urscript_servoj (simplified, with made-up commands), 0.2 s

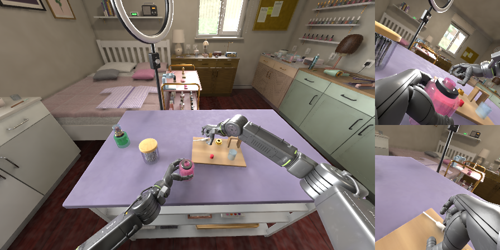R joints 62 38 -62 91 65 -53 35, 619 -85 61, -6 37 -93, 95 31 5, 30, tips 13 10 91, 13 69 91, 5 36 62, -9 34 55, -18 33 50. L joints 5 32 -44 125 -24 -29 126, 460 1 47, 34 -91 -22, -94 -33 -10, 56, tips 13 -5 104, 17 -74 105, 4 -74 105, -11 -74 102, -23 -71 92. Torso joints 700. Base. Camera 160 3 520, 78 0 -62, 0 -100 0
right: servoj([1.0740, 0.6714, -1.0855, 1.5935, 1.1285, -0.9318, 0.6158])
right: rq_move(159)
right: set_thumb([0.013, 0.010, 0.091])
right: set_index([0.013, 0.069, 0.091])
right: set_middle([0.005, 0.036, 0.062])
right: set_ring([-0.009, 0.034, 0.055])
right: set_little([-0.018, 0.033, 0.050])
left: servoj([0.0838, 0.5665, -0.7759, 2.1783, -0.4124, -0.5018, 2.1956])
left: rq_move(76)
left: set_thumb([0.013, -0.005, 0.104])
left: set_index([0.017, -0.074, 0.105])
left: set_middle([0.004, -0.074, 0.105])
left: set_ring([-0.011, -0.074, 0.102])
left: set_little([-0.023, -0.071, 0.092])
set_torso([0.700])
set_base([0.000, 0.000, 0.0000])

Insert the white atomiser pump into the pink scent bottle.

right: servoj([1.0618, 0.6407, -1.0655, 1.4834, 1.0726, -0.9051, 0.7511])
right: rq_move(158)
right: set_thumb([0.012, 0.010, 0.091])
right: set_index([0.012, 0.070, 0.091])
left: servoj([0.0831, 0.5665, -0.7753, 2.1790, -0.4131, -0.5009, 2.1958])
left: rq_move(123)
left: set_thumb([0.014, -0.040, 0.097])
left: set_index([0.017, -0.055, 0.104])
left: set_middle([0.004, -0.064, 0.104])
left: set_ring([-0.010, -0.069, 0.102])
left: set_little([-0.023, -0.068, 0.093])
set_base([0.000, 0.000, -0.0003])
